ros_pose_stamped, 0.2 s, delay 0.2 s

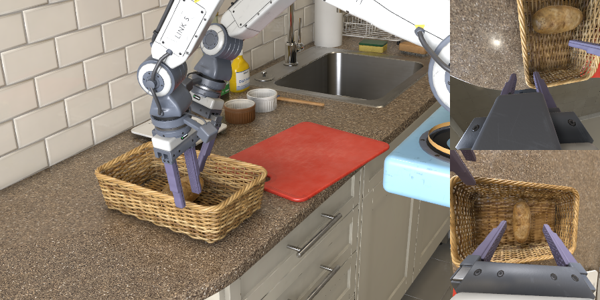R 872 44 120, 21 33 -92, 98 -9 19, 80. L 770 157 113, 0 -16 -99, 0 -99 16, 37. Camera 114 923 641, 54 -73 -40, -81 -58 -4
right_pose: {position: {x: 0.8716, y: 0.0441, z: 0.1196}, orientation: {x: -0.711, y: -0.674, z: -0.194, w: 0.050}}
right_gripper: {position: 0.0800}
left_pose: {position: {x: 0.7705, y: 0.1570, z: 0.1127}, orientation: {x: 0.997, y: -0.002, z: 0.000, w: 0.081}}
left_gripper: {position: 0.0371}

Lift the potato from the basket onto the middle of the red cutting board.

right_pose: {position: {x: 0.8749, y: 0.0450, z: 0.0671}, orientation: {x: -0.713, y: -0.672, z: -0.194, w: 0.049}}
left_pose: {position: {x: 0.7721, y: 0.1492, z: 0.0745}, orientation: {x: 0.997, y: 0.002, z: 0.000, w: 0.081}}
left_gripper: {position: 0.0231}
